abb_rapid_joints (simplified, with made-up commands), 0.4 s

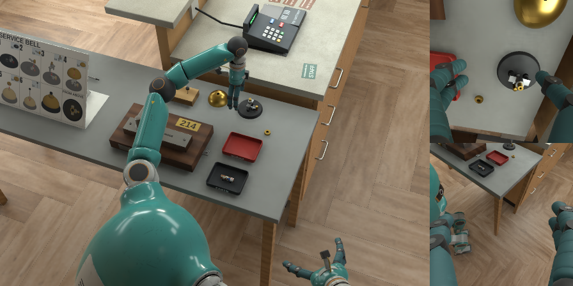R joints 6 92 81 105 -35 93 -124, 344 -323 271, 28 78 -56, 96 -26 11, 126, tips 0 -75 146, 12 74 147, -12 74 147. L joints 129 79 -78 64 -76 107 55, 590 398 96, -5 -6 -100, 77 63 -8, 91, tips 0 55 145, 12 -53 147, -12 -53 146. Torso joints 303. Base. Camera -147 -720 1520, 30 54 -79, 84 -54 -5
T_ROB_R: MoveAbsJ [5.5,91.7,80.5,105.0,-35.0,92.5,-124.0], v10, fine, tool0;
T_ROB_R: g_MoveTo 126.1;
T_ROB_R: Set_thumb [0.0,-74.9,145.6];
T_ROB_R: Set_index [11.5,73.6,146.7];
T_ROB_R: Set_middle [-11.5,73.6,146.7];
T_ROB_L: MoveAbsJ [129.1,79.1,-78.0,63.8,-76.1,107.2,55.1], v10, fine, tool0;
T_ROB_L: g_MoveTo 91.4;
T_ROB_L: Set_thumb [0.0,55.1,145.1];
T_ROB_L: Set_index [11.5,-53.5,146.6];
T_ROB_L: Set_middle [-11.5,-53.4,146.5];
Set_torso [303.1];
Set_base [0.0,0.0,0.0];

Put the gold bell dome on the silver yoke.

T_ROB_L: MoveAbsJ [123.8,87.2,-78.4,63.6,-79.4,102.6,53.4], v300, fine, tool0;
T_ROB_L: Set_thumb [0.0,54.7,145.3];
T_ROB_L: Set_index [11.5,-53.1,147.1];
T_ROB_L: Set_middle [-11.5,-53.2,146.4];
